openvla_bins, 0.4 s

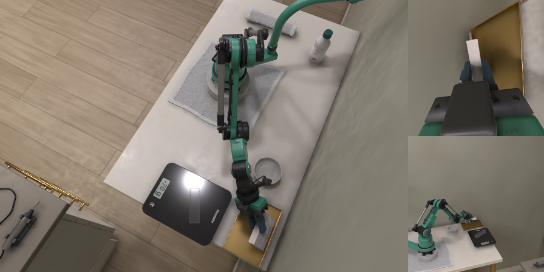R 143 239 766, 30 88 37, -68 -7 73, 18. Camera 864, 0 -38 -92

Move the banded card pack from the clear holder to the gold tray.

128 133 138 127 128 129 196
